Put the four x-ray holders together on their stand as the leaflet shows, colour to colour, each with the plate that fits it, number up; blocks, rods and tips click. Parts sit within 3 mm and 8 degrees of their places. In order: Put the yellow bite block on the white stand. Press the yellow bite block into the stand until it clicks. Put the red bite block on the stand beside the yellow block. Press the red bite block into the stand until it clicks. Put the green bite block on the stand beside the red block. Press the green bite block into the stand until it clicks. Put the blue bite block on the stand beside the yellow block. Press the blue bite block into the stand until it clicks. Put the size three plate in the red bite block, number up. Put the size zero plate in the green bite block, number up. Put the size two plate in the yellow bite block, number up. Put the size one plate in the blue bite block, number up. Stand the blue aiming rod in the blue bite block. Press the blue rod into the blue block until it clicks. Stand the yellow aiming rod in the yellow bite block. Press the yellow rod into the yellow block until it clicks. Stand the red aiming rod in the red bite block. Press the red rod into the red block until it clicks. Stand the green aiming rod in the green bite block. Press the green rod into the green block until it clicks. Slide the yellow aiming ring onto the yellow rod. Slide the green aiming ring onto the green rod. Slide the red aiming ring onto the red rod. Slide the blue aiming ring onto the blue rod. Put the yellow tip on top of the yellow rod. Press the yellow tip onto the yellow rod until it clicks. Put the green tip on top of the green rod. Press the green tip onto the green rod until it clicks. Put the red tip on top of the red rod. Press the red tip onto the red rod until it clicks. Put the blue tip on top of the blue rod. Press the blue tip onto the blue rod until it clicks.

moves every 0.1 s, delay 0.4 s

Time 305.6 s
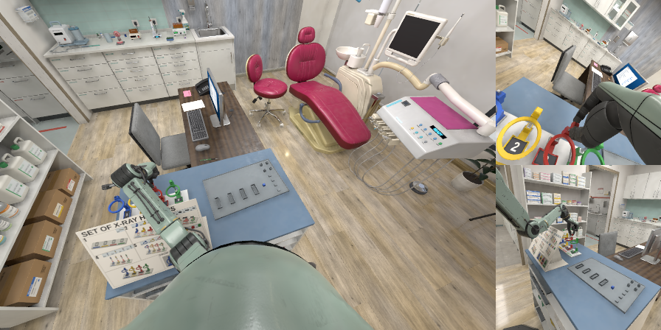C551 R385679369496600503476496597002t519540649i522568650m508554577r486552568e460648284

R502508500
R501509500
R501508499t502510498
hold
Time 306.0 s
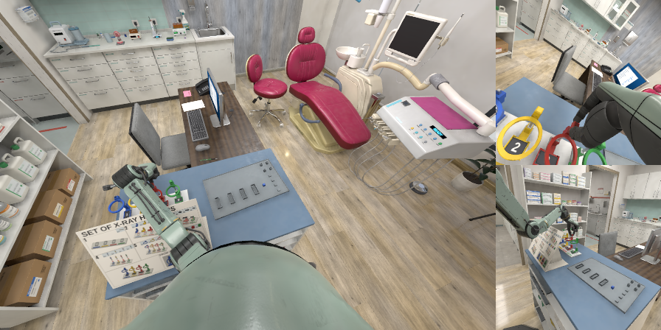C551 R384680370496600503476496597001t519541648i522568650m508554576r486552568e460648284

hold
hold
Rt501510497i502490497
R500503500t500504499i500496499
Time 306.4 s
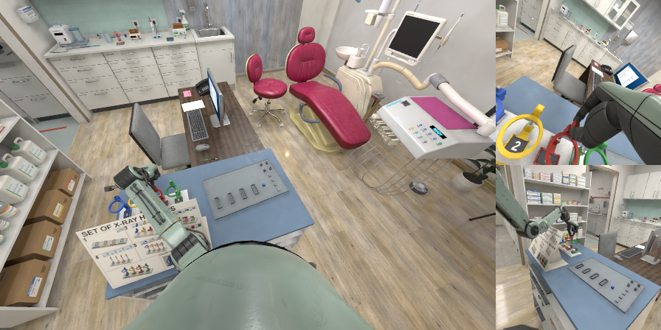C551 R385682370496600503476496597002t519540649i522567650m508554576r486552568e461648284

R500504500t500499500i500501500
hold
Rt500499500i500501500
R500499500500501500500t500499500
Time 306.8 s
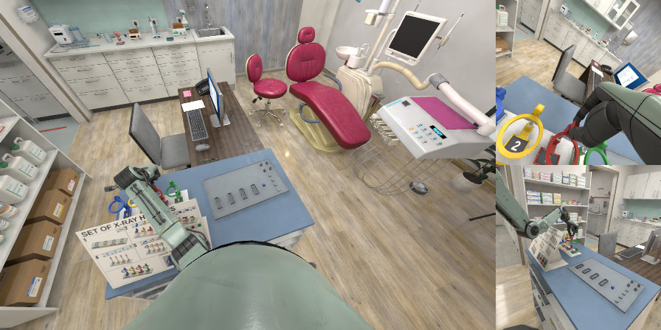C551 R385682370496600503476496597002t519539649i522567650m508554576r486552568e461648284

R500492500500503500500t500497500i499502500
R500485499500506500500t501495499i499508499m500500502r500499503
R500484499500507500500t500497500m500498508r500499506
R500489499500506500500t500500499i499506500m500499505r500499506
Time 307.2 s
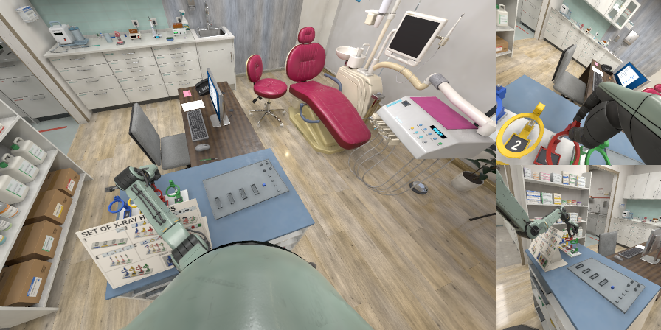C551 R385683369496600503476496597005t519537649i522569650m508554576r486552568e461648283

R500495500500504500500t500502500i500502501m500497506r500499507
R500498500m500498505r500499506
Ri500499500r500498505
hold
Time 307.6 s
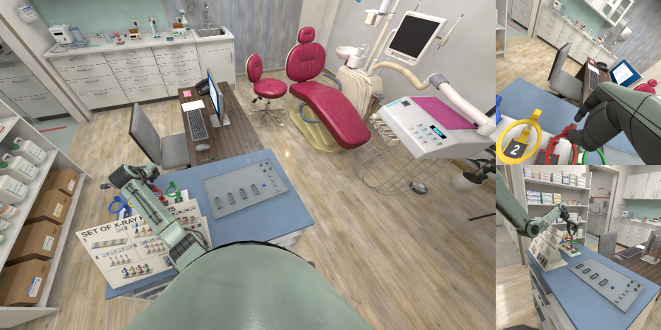C551 R385678369496600503485496599012t519533649i521576649m508553581r487550572e459647284

Rt500502500i500498500m499502503
Rt500505500i501495500
Rt500505500
Rt500505500i501494500
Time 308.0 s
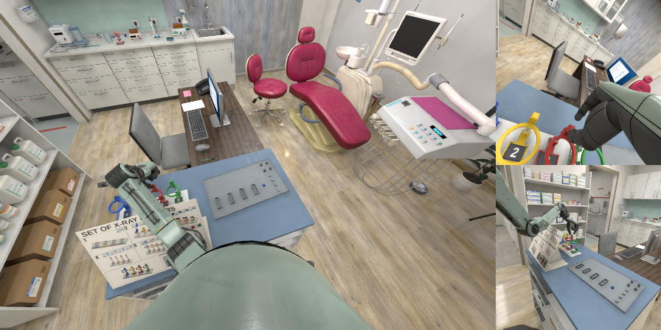C551 R385677369496600504487496599009t520535649i521577650m508551587r487548579e458647284

Rt500505500i500495500
Rt500504500i500495500
Rt499505500i500495500
Rt500505500i501495500
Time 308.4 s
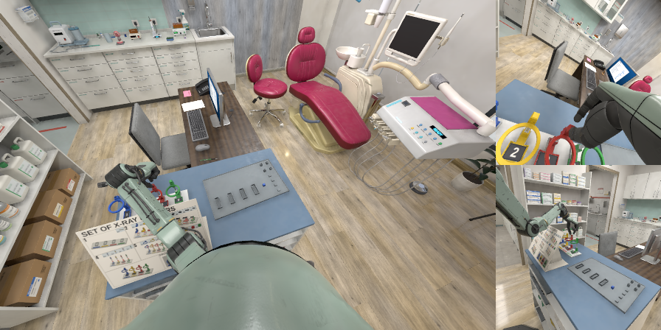C551 R385677369496600504487496599002t520541649i522572650m508552589r487548580e458647284

Rt500505500i501495500
Rt500502499i500497499
Rt501506498i501493498m500500498r500501498
Rt500505498m501500496r500500496
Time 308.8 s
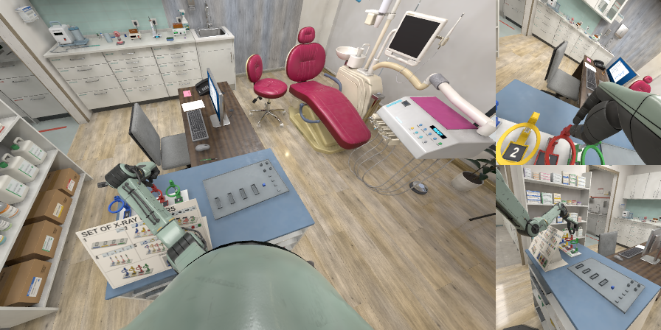C551 R385677369496600504487496599000t519546649i522565651m508553589r487548580e458647284

Rt500505499i501495499
Rm500500496r500500496
R500502500500500499500m500500497
R500503500499499499500r500501498
